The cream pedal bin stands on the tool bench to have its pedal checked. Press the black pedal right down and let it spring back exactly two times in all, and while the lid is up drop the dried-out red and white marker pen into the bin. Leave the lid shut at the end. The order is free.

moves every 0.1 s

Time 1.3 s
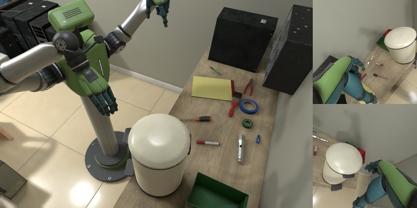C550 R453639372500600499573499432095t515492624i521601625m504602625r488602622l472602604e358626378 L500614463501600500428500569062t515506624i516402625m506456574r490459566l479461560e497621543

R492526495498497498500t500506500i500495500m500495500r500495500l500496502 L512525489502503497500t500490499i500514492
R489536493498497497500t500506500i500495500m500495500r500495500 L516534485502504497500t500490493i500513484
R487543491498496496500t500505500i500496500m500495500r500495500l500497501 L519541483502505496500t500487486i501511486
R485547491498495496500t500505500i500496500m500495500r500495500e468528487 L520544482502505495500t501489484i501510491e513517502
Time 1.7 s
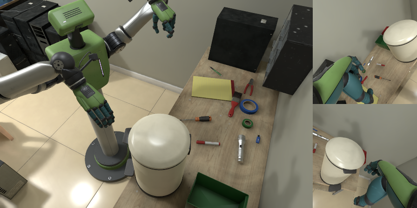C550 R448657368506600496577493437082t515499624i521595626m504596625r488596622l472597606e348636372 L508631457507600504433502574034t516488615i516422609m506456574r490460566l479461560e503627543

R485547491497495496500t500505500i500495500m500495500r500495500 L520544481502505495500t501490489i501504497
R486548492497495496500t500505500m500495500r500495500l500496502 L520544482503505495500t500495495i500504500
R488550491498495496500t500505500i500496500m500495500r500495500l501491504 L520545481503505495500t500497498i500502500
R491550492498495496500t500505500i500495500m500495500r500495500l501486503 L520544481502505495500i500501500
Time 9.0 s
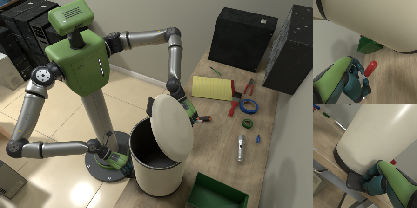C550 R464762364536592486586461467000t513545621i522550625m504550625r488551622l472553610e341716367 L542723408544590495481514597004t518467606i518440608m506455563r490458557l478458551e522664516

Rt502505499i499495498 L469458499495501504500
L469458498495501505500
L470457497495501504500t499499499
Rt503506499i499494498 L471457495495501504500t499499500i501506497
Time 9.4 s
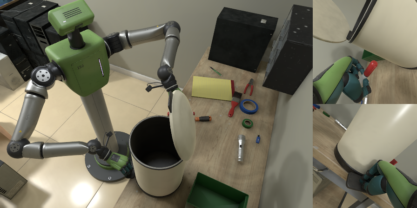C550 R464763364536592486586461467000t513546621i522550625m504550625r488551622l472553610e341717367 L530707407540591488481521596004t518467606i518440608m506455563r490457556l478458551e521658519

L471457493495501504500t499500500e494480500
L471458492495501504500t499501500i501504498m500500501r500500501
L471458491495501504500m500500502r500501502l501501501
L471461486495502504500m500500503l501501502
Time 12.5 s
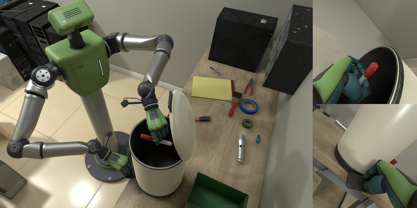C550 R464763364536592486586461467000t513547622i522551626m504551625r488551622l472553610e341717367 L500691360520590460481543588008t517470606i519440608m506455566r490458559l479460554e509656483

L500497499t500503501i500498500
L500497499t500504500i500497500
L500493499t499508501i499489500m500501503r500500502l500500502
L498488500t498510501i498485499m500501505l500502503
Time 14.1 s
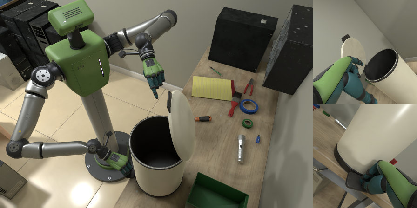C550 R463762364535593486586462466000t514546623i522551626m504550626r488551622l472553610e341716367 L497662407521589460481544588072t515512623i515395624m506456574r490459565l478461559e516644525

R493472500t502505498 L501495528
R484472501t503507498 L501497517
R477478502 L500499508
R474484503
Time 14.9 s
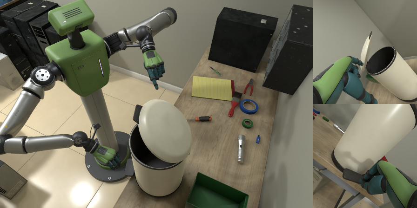C550 R451747365535593486586462466000t513543623i522550625m504550626r488551622l472553610e328705367 L497660415520590461481543588072t515513623i515395624m506456574r490460566l478461559e516645533

Rt501499500
Rt501500500m500499500
hold
hold
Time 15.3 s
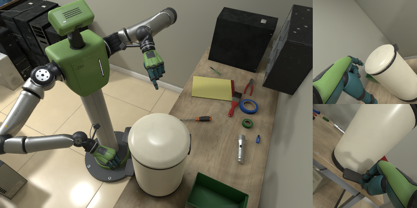C550 R451748365535593486586463466000t513542623i522549625m504551625r488551622l472553610e328705367 L497660415520590461481543588072t515513623i515395624m506456574r490460566l478461559e516645533

hold
L500499501
Rt501500499m500499499
L500500500
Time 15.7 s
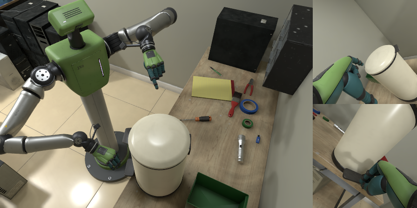C550 R451748365535593486586463466000t513542623i522549625m504550625r488551622l472553610e328705367 L497660416520590461481543588072t515513623i515395624m506456574r490460566l478461559e516645533

Ri500501500
hold
R499499500t501499500i501504501m500501500r500502500l500501500
R495497500t500483504i502516504m499518504r499513503l496515502
R489494501t500463504i502543503m499539504r499536504l496535500
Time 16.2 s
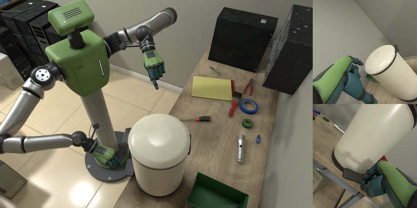C550 R450747365535593486586463466000t513538623i522552626m503554626r487555623l471557610e327705367 L497660415520590461481543588072t515513623i515395624m506456574r490460566l478461559e516645533

R482491502t501449499i503554498m501547501r500547500l500543494
R479490503i500539496r501536498l503533491
R483492502i498521495m501517497
R489494501i497507497m500509497r500510497l502507496
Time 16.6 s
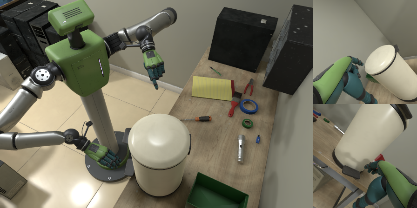C550 R441743366535593486586462466096t514488623i523605624m504602627r488602623l471602603e319700369 L497660416520590461481543588072t515513623i515395624m506456574r490460566l478461559e516645533

hold
hold
Rt501501500i499500500m500501500r500501500
hold
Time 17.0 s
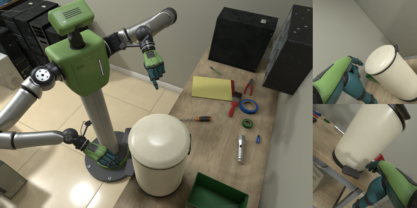C550 R441742366535593486586463466096t515488623i521606624m504606625r487607621l472604602e318699369 L497660415520590461481543588072t515513623i515395624m506456574r490460566l478461559e516645533

hold
hold
hold
hold
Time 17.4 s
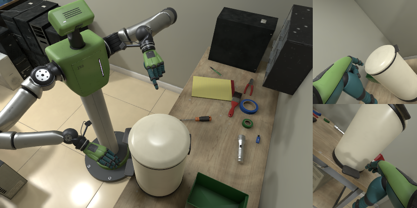C550 R441742366535593486586463466096t515488623i521606624m504606625r487607622l472604602e318699369 L497660416520590461481543588072t515513623i515395624m506456574r490460566l478461559e516645533

done
